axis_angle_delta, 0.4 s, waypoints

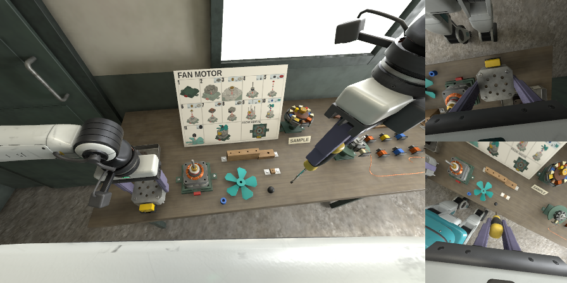R 302 -228 1083, 0 0 -100, 41 -91 0, 29. L 306 191 880, 0 0 -100, -8 100 0, 88. Base. Head -1 54. Camera 143 -1 1352, 59 -1 -81, -2 -100 0

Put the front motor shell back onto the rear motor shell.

right position: 0.0 0.0 0.0; gripper: 0.0
left position: 0.6 -1.1 9.3; gripper: 7.6
base: 0.0 0.0 0.0
